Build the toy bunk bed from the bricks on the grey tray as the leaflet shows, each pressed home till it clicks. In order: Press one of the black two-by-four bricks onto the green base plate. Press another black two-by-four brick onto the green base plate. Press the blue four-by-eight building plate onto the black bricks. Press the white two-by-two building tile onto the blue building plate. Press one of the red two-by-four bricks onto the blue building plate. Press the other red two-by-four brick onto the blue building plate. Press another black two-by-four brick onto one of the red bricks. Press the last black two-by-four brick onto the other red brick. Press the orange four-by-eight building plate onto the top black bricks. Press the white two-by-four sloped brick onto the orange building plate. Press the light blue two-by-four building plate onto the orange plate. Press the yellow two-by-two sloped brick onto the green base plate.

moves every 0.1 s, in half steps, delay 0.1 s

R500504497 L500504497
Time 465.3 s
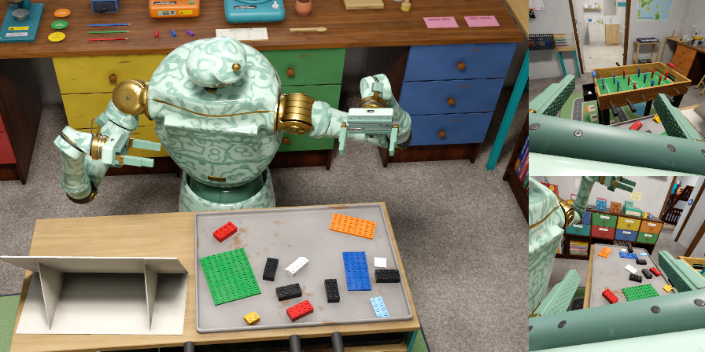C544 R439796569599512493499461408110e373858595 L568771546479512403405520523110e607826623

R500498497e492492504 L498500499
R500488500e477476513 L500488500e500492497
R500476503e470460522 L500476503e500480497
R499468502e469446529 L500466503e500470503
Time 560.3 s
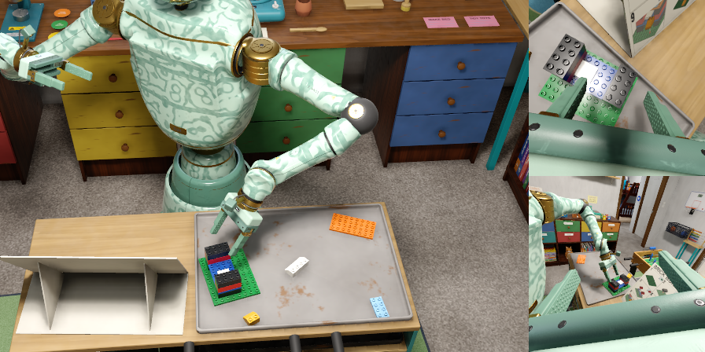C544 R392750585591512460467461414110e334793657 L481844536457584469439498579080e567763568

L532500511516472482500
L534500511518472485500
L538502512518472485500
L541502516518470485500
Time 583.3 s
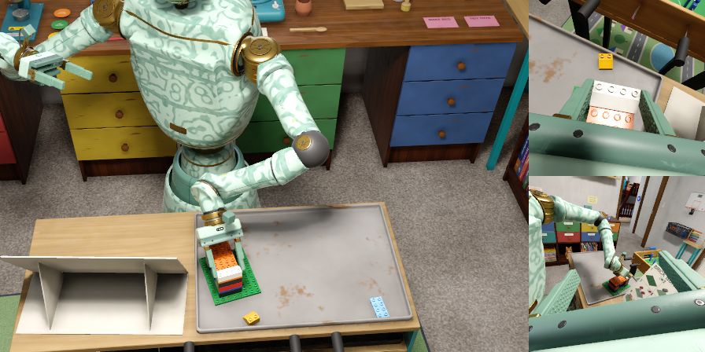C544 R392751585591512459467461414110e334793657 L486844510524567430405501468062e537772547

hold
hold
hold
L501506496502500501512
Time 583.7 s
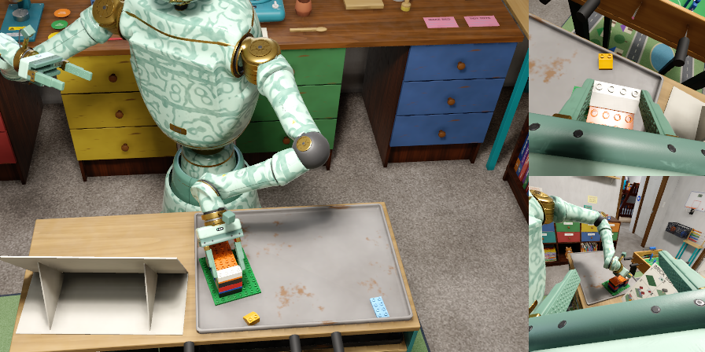C544 R392750585591512459467461414110e333793657 L486844510524567430405500468062e537772547

L501504496
hold
hold
L501500498
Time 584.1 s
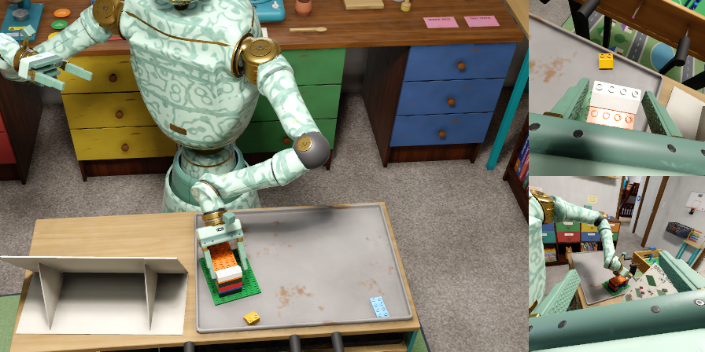C544 R392750585591512460467461414110e333793657 L486844510524568431405501467074e537772547

L503482499
L509464497
L547466492500504500500
L584476488498506499500
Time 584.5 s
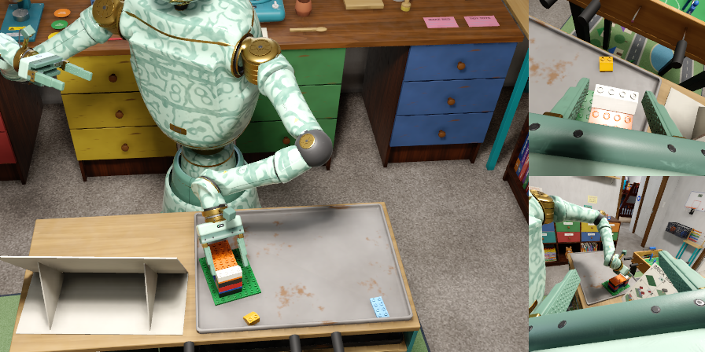C544 R392750585591512460467461414110e334793657 L487838510524568430405500468074e543768550

L606488486
L609496487498502499500
L609502487
L609506487500502500500
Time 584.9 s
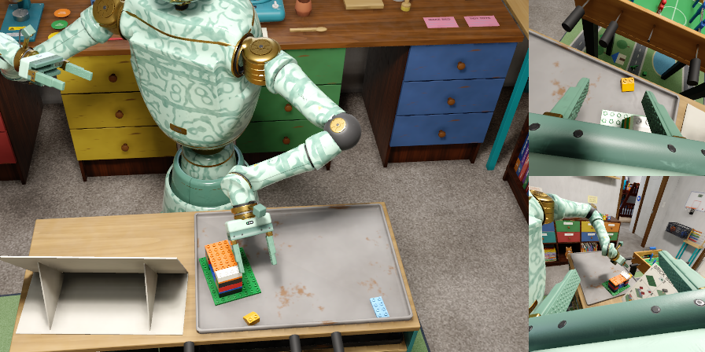C544 R392750585591512460467461414110e334793657 L510835508522567429404500471074e563764564

L607508489500504500500
L607508489
L607510489499502497500
L607512489
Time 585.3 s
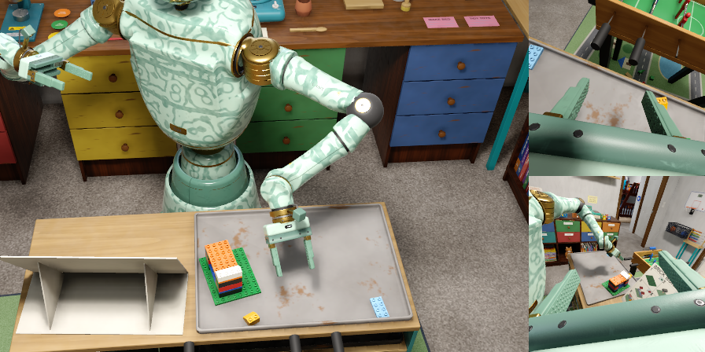C544 R392750585591512460467461414110e334793657 L533836505520567428404500473074e575761579

Re499502508 L606516491500502500500e532490563
L606518491e526494557
L604522490499502502500
L604528490498504499500
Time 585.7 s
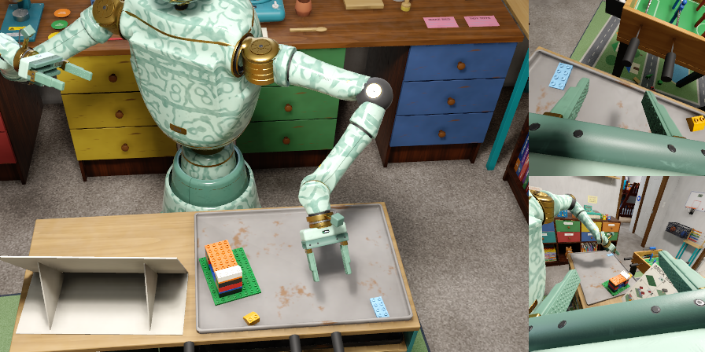C544 R392750585591512459467461414110e334794657 L556839503520566428403500474074e580760589

L602534489498504499500
L596542489
L577548490500502500500
L558552491498504499500
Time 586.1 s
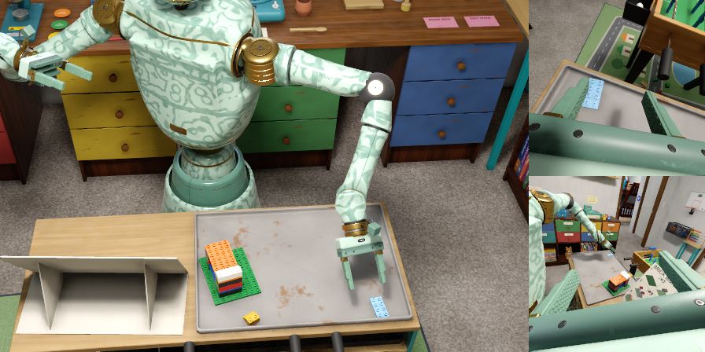C544 R392750585591512459467461414110e334794657 L577847501518566427403500476074e580760589

L532546494e490508478
L514540496498502499500e489504475
L505528497e492502485
hold
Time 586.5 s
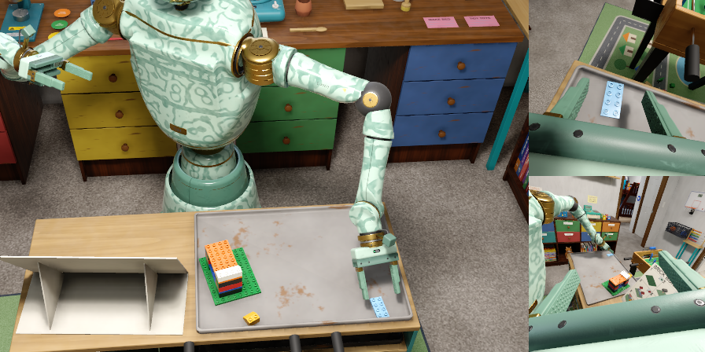C544 R392750585591512459467461414110e334794657 L584855501517565426402501479074e577762583

hold
hold
hold
hold
L501508498
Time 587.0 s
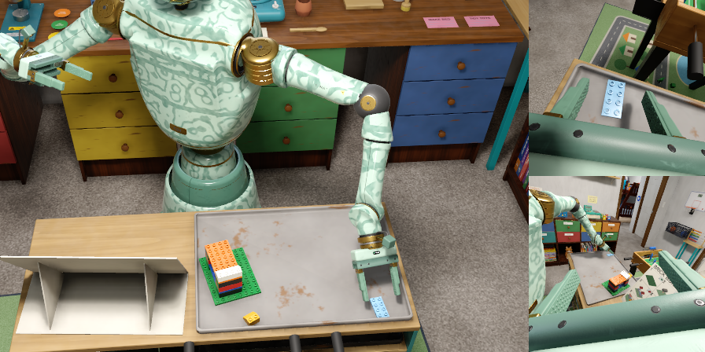C544 R392750585591512459467461414110e334794657 L583856500517565426402501479074e576762582

hold
L503508497
hold
hold
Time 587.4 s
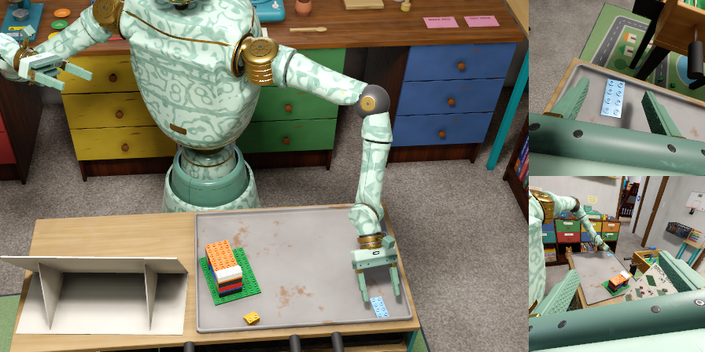C544 R392750585591512460467461414110e334794657 L583856500517565426402500479074e576762582

hold
L504516489499500502473
L504528482
L501534484
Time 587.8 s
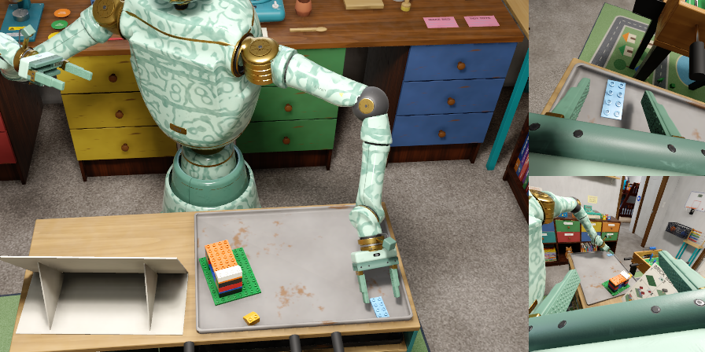C544 R392750585591512459467461414110e334794657 L584858499516565425402500479047e574764579

L503534490
L503530497
L503524499e497508501
hold
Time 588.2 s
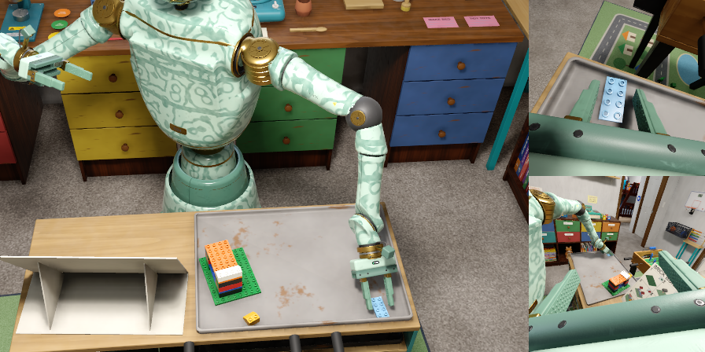C544 R392750585591512459467461414110e334794657 L584864498516565425402500478047e571767574

hold
L501504496
hold
L503506497500500500460
L503506497500500500460
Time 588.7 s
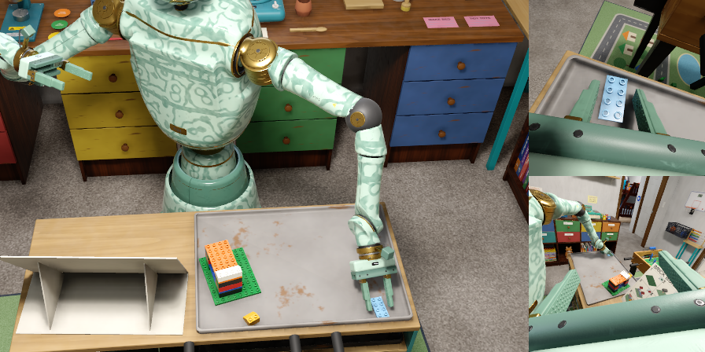C544 R392750585591512459467461414110e334794657 L584864498516565425402500478047e571767574

L503506497502500501464
hold
L503502499
L501488498498504499500
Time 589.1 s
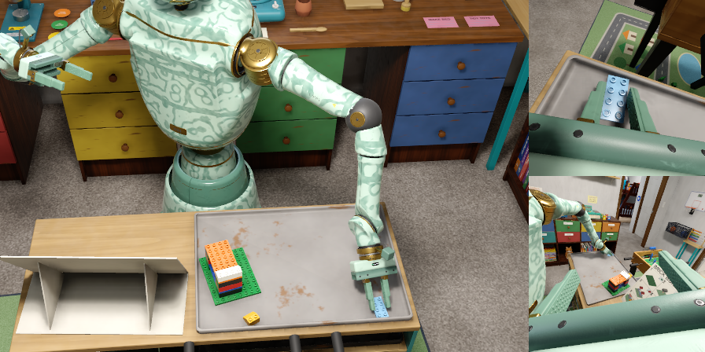C544 R392750585591512459467461414110e334794657 L584864498516565426402500478031e571767574

L499470496496508499500
L487454496492518499500
L471448499485528499500
L454450504484534499500
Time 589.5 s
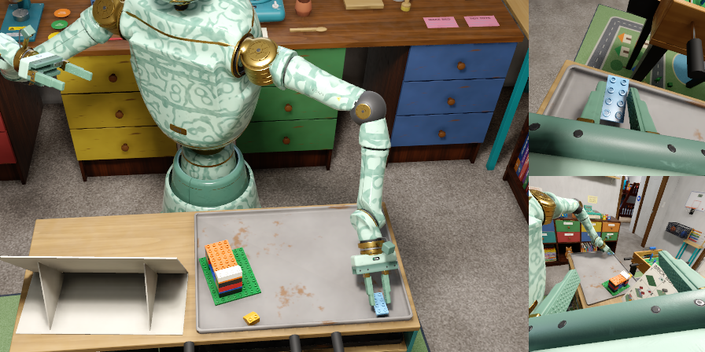C544 R392750585591512460467461414110e334794657 L581856498510561422401500488031e576762581

Re499500510 L438454509485536501500e520472540
L422460514487536502500e517474537
L410464517487534502500
L401468520489534503500
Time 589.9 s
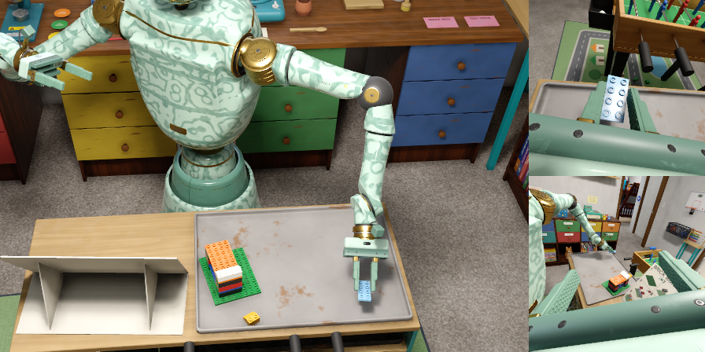C544 R392750585591512460467461414110e334794657 L566845501489552416401500513031e580758588

L396474523491534503500
L395480525495532503500
L395484525497532503500
L394488528497530501500
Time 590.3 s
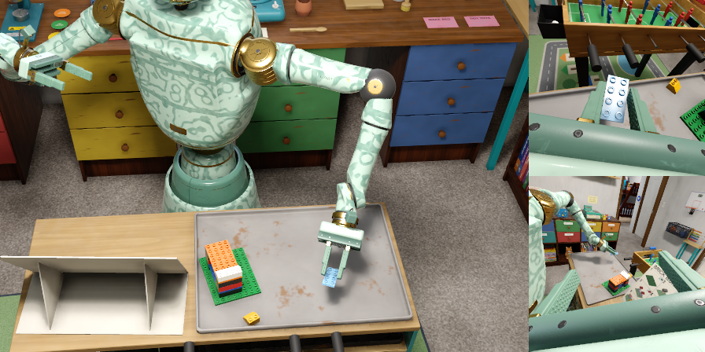C544 R392750585591512460467461414110e334794657 L544839507468547418407500536031e580756591

L394490528499530502500
L394494528502530501500
L396498529502530501500
L394498528503530499500
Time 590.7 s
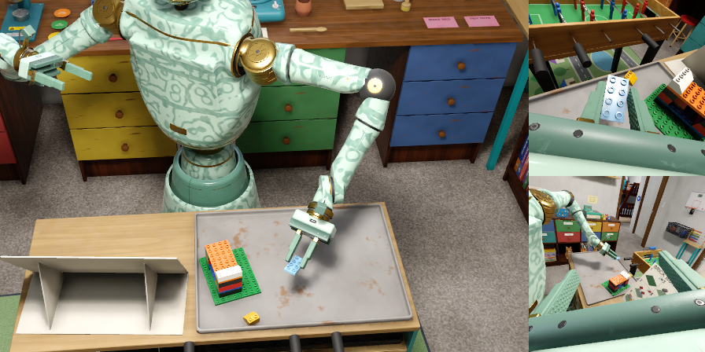C544 R392750585591512460467461414110e334794657 L521836514451546426417500556031e579756588

L394500528505530497500
L395504531506532496500
L401506531506534494500
L410510530509534490500
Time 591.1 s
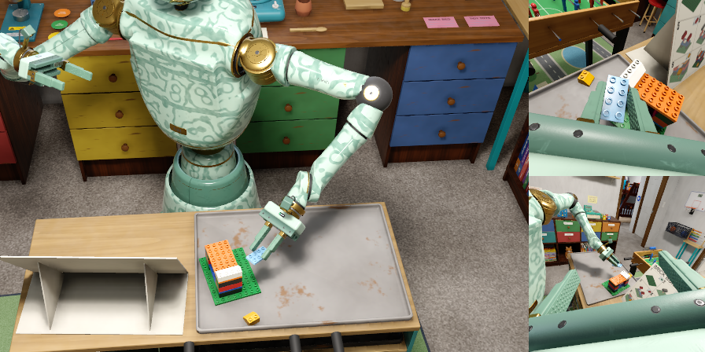C544 R392750585591512459467461414110e334794657 L498835522437550441432500573031e576759582

L420512526509532490500
L445514520508526490500
L468512513505522491500
L478512510504518493500
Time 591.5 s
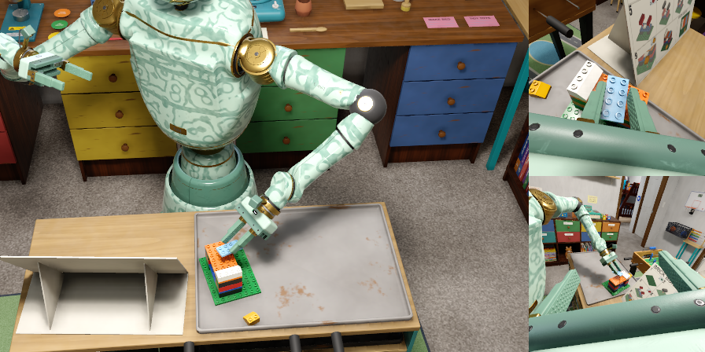C544 R392750585591512459467461414110e334794657 L482837528429558459450500586031e573763576

L478512510504516495500
L480510508504518493500e489498482
L485510506504518493500e488490479
L490510505504518493500e483482475
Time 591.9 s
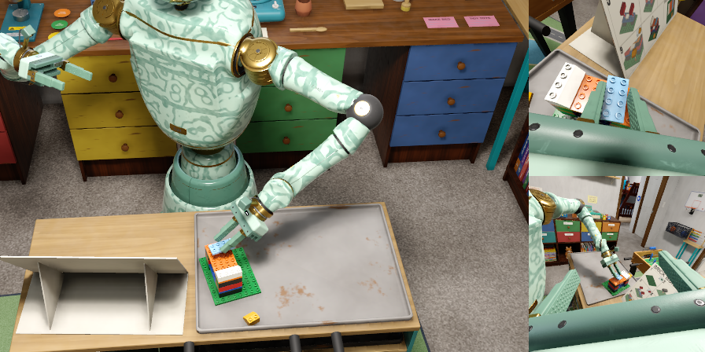C544 R392750585591512459467461414110e334793657 L477838530427561469460500592031e570763572

L496512499502512492500e481472468
L501516496502510494500e480478477
hold
hold
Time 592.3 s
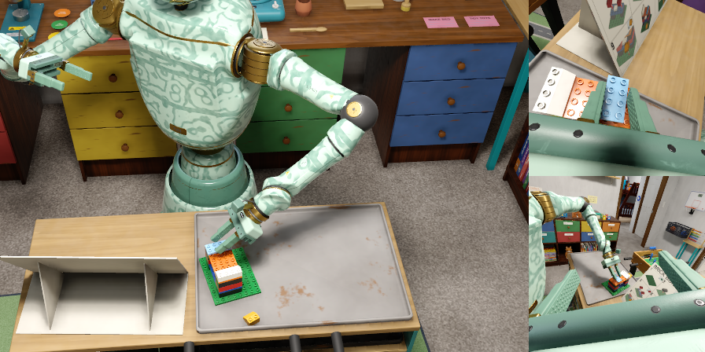C544 R392750585591512459467461414110e334794657 L476841531427564476468500595031e566759567

hold
hold
hold
hold
L509506492501498503500
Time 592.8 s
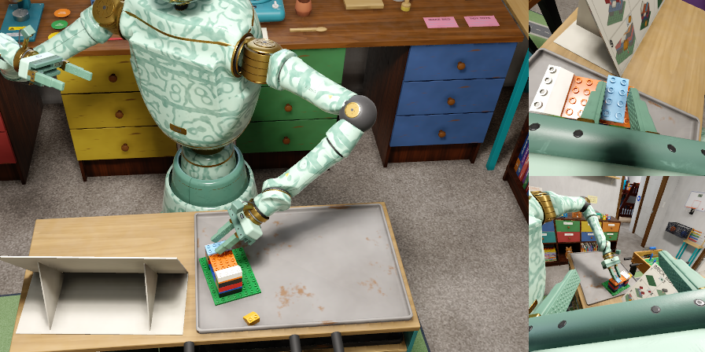C544 R392750585591512460467461414110e334794657 L476841531427564476468500595031e566759567

L511512491504496506500
L510512495
L506508496
L506508496
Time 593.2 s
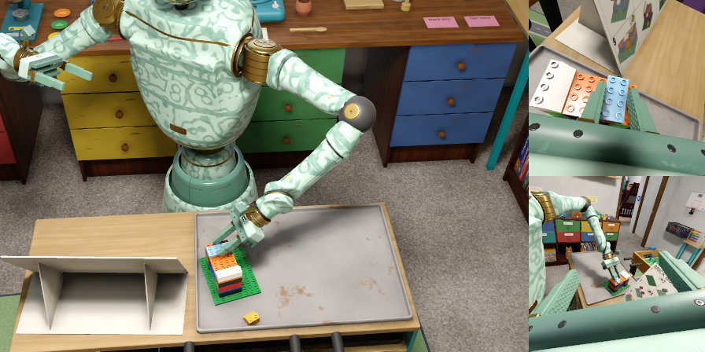C544 R392750585591512459467461414110e334794657 L477843531426563475467497594031e565760566

L506504494
hold
hold
L506510494
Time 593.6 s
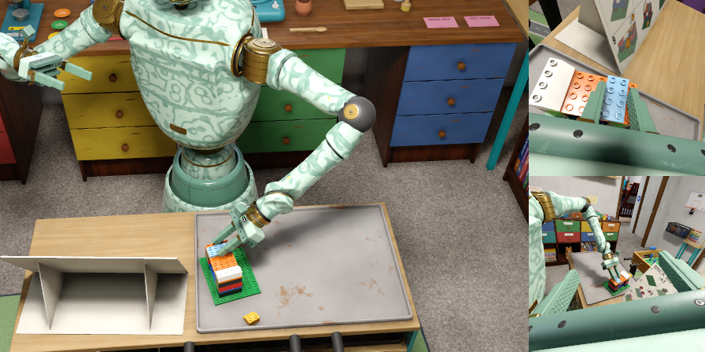C544 R392750585591512459467461414110e334794657 L477843531426563475466498594031e565760566

L504518493501500498500
L504524493
L504526493503500497500
hold
